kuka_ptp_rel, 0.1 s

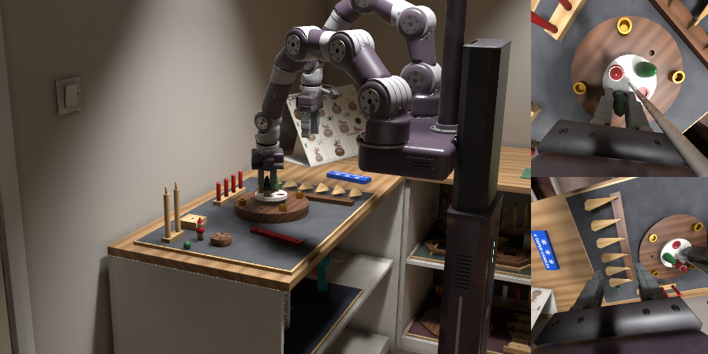R joints 5 9 44 92 0 35 -3, 419 -221 232, 0 0 -100, 3 100 0, 56. L joints -23 46 31 77 19 19 125, 473 -10 96, 9 -15 -98, -87 -50 0, 25. Torso joints 769. Base. Camera -409 1840 728, 42 -87 -28, -90 -43 0

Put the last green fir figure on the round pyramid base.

L: PTP_REL {A1 0.01, A2 0.18, A3 0.04, A4 -0.13, A5 0.10, A6 -0.08, A7 -0.12}
L: GRIP(0.0)
